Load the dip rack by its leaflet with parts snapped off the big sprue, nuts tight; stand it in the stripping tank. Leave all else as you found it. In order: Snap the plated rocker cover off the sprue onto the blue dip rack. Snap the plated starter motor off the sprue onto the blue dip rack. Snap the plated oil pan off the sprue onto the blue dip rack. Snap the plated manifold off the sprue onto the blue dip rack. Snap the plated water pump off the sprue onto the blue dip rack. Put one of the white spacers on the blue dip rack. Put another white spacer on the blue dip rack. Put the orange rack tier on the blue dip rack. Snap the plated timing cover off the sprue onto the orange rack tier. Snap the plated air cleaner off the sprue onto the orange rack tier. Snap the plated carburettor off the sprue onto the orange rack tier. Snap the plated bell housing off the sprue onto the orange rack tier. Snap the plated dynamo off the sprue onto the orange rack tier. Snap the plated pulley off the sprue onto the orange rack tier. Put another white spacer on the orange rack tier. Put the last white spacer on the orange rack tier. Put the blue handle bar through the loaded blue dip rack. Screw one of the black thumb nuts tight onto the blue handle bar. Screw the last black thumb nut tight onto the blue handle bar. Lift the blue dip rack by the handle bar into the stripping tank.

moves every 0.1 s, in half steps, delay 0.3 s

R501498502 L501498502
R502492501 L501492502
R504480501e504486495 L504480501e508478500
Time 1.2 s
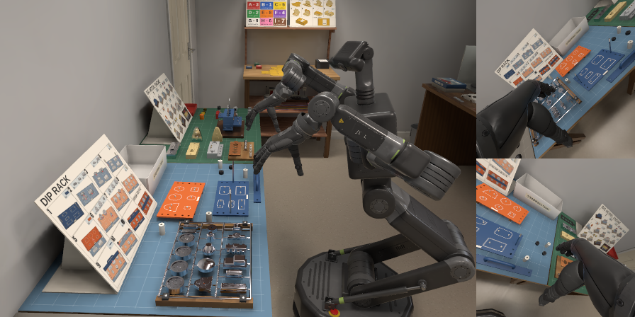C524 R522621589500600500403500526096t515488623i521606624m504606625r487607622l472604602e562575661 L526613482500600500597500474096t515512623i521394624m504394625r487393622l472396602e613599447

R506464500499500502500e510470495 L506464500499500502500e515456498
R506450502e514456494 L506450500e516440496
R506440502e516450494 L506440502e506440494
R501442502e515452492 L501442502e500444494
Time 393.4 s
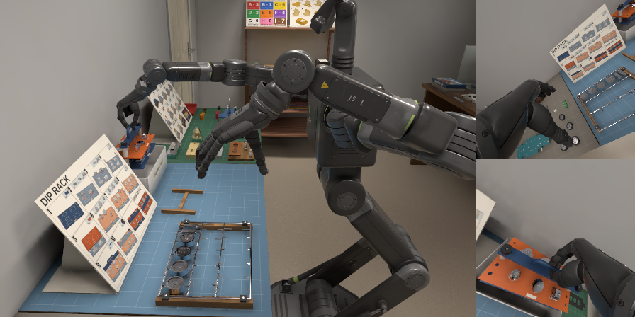C524 R399612571500600500400500505003t514537624i524554626m506556625r490543556l478542550e494570605 L495578413500600500600500496096t515512623i521394624m504394625r487393622l472396602e590558395

hold
hold
hold
hold
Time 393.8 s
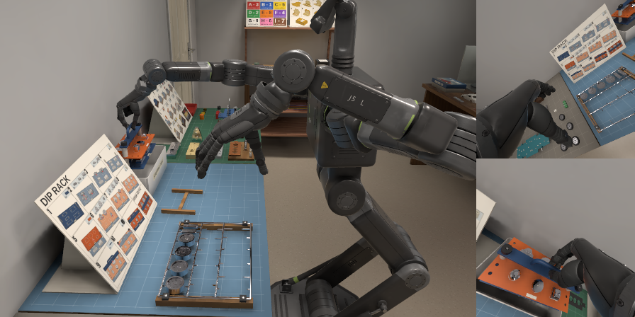C524 R399612571500600500400500505003t514537624i524554626m506556625r490543556l478542550e494570605 L494578413500600500600500496096t515512623i521394624m504394625r487393622l472396602e590558395

hold
hold
hold
hold
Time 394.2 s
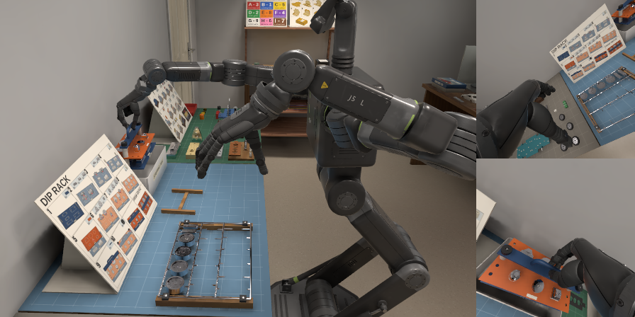C524 R399612571500600500400500505003t514537624i524554626m506556625r490543556l478542550e494570605 L494578413500600500600500496096t515512623i521394624m504394625r487393622l472396602e590558395

R505498502500506500500
R507506501500512500500
R507522501500512500500
R505536502
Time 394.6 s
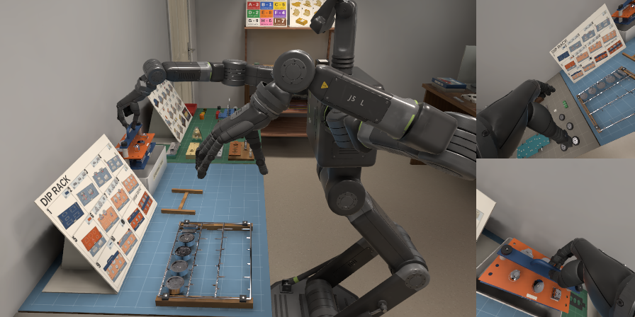C524 R399612571500600500400500505003t514537624i524554626m506556625r490543556l478542550e494570605 L494578413500600500600500496096t515512623i521394624m504394625r487393622l472396602e590558395

R504550503
R502556504
R504560503e501526502
R504558503e500526500
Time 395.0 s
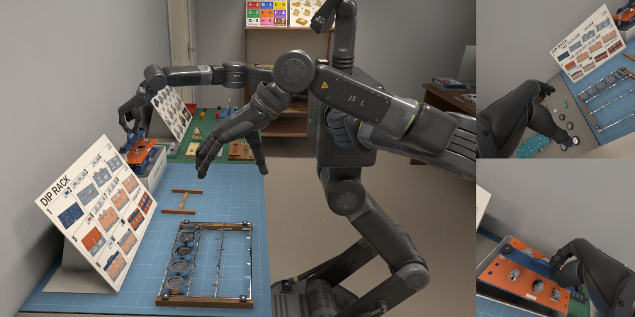C524 R400618571500600500401500511003t514537624i524554626m506556625r490543556l478542550e494572605 L495578413500600500600500496096t515512623i521394624m504394625r487393622l472396602e590558395

R503552501e501524497
R503544501e500524496
R503532501e500516496
R501520502
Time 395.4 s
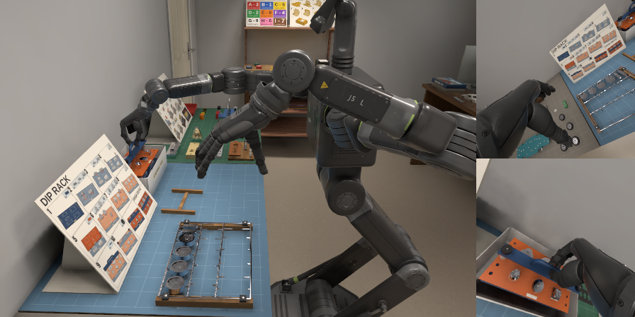C524 R399630571500600500401500511003t514537624i524554626m506556625r490543556l478542550e494577605 L494578413500600500600500496096t515512623i521394624m504394625r487393622l472396602e590558395

R503514501
R503510501
R503504501
hold
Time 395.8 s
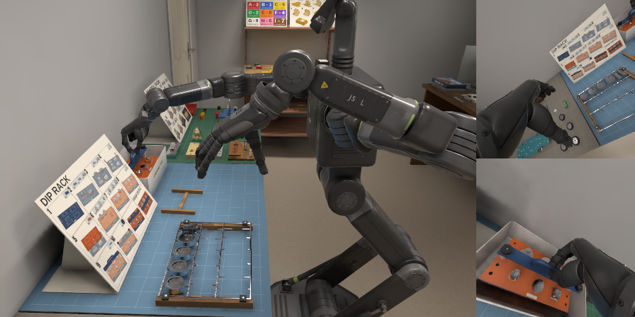C524 R399638571500600500401500511003t514537624i524554626m506556625r490543556l478542550e494581605 L494578413500600500600500496096t515512623i521394624m504394625r487393622l472396602e590558395

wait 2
R502502504t502509497i499495498m500496498
Rt500499500i500501500m500500501
R501500502m500501500
Rt500498500i500502500m500502500
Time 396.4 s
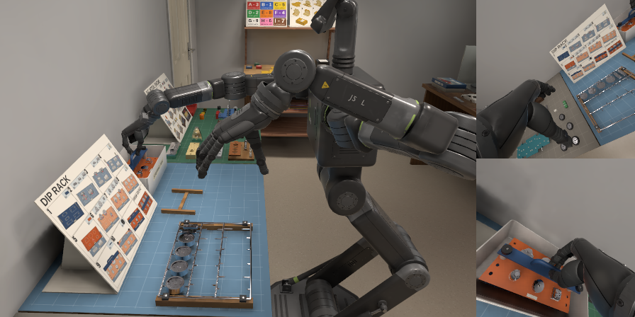C524 R400639571500600500401500511002t514537624i524554626m506555625r490543556l478542550e494582604 L495578413500600500600500496096t515512623i521394624m504394625r487393622l472396602e590558395

R501496502t500498500i500502500m500503499
R502492504t500497500i500503500m500503500
R502474504t500492500i500511500m500508500r500498504l500498503
R503454501t501490500i500513499m500511500r500499504l500499503
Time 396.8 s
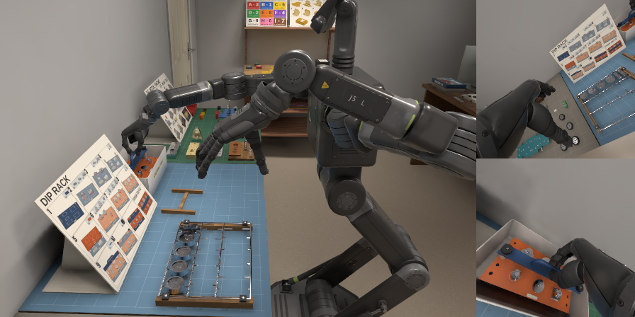C524 R400639571500600500401500511006t514535624i524555626m506557625r490543556l478542550e494583604 L495578413500600500600500496096t515512623i521394624m504394625r487393622l472396602e590558395

R506428499m500509500r500498507l501498506
R518414500t501500500i500501500m500501500r500500504l501499503
R542420500t500497500i500503500m500503500r500500504e516452548
R571436499t500492500i500508500m500508500r500500502l500500502
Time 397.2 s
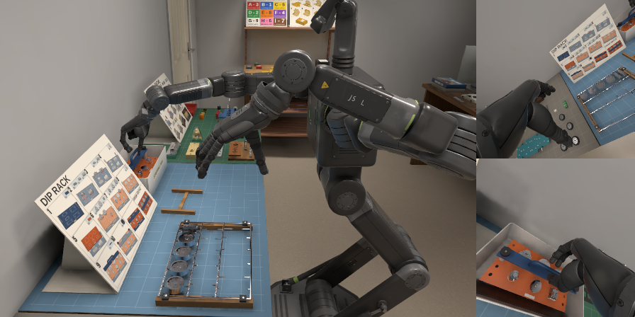C524 R400633571500600500401500511024t514527624i524566625m506566625r490542559l478541553e495581605 L495578413500600500600500496096t515512623i521394624m504394625r487393622l472396602e590558395

R595454498t500488500i500512500m500512500r500500502l500500503
R606462498r500500502l500500502
R612468497r500500502l500500502
R613470494r500499501e542476564
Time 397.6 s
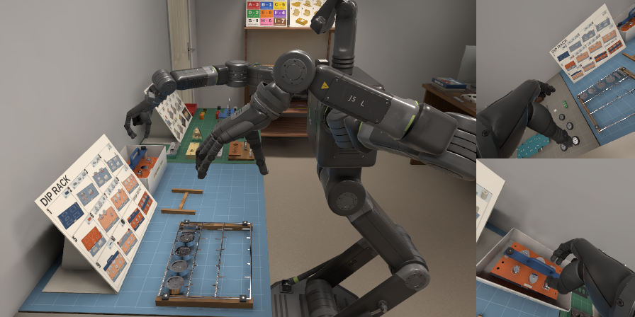C524 R409619571500600500401500511036t515521624i524573625m506572625r490541564l478540557e497573613 L495578413500600500600500496096t515512623i521394624m504394625r487393622l472396602e590558395

R608470494r500499501l501500501
R600472496
R579480497
R555484498
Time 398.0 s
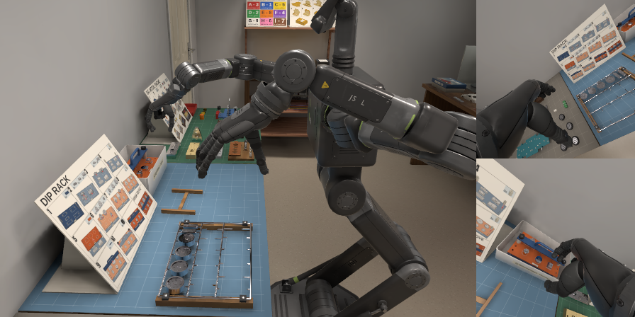C524 R430613570499600500401499511050t515514624i524579625m506579625r490541566l478539559e505569628 L495578413500600500600500496096t515512623i521394624m504394625r487393622l472396602e590558395

R529492499
hold
hold
hold
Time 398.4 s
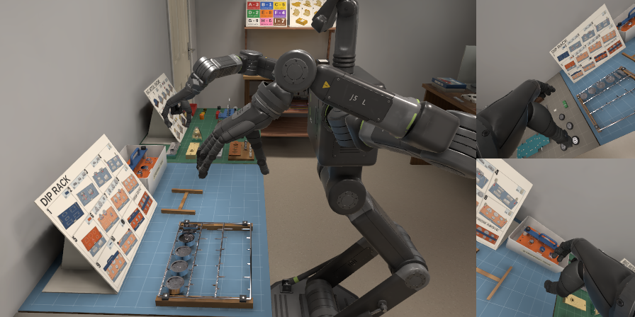C524 R444609569499600500401499511050t515514624i524579625m506579625r490540566l479540559e510566635 L495578413500600500600500496096t515512623i521394624m504394625r487393622l472396602e590557395

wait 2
R499500503
hold
R499502503
hold
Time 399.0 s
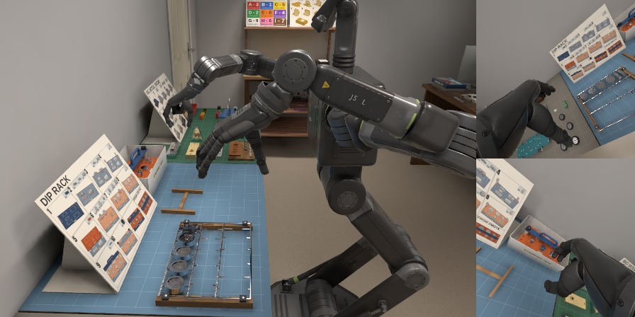C524 R444609569500600500401500511050t515514624i524579625m506579625r490540566l479540559e510566635 L495578413500600500600500496096t515512623i521394624m504394625r487393622l472396602e590557395

hold
hold
hold
hold
hold
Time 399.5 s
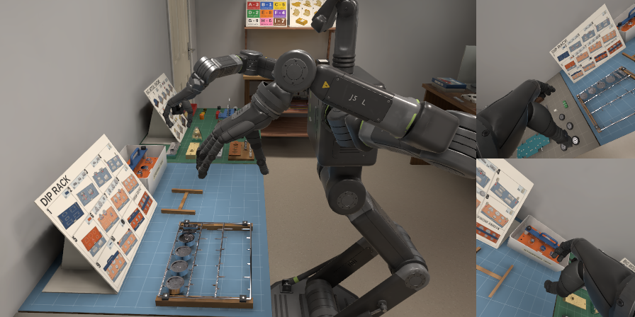C524 R444609569500600500401500511050t515514624i524579625m506579625r490540566l479540559e510566635 L495578413500600500600500496096t515512623i521394624m504394625r487393622l472396602e590557395

hold
hold
hold
hold
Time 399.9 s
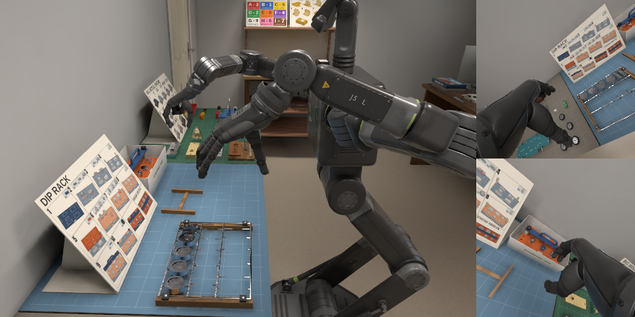C524 R444609569500600500401500511050t515514624i524579625m506579625r490540566l479540559e510566635 L495578413500600500600500496096t515512623i521394624m504394625r487393622l472396602e590557395

hold
hold
hold
hold
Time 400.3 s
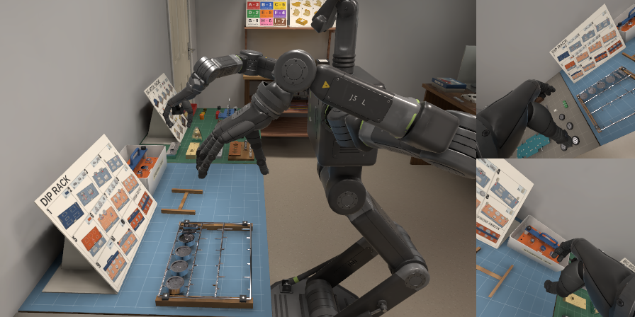C524 R444609569500600500401500511050t515514624i524579625m506579625r490540566l479540559e510566635 L495578413500600500600500496096t515512623i521394624m504394625r487393622l472396602e590557395

done
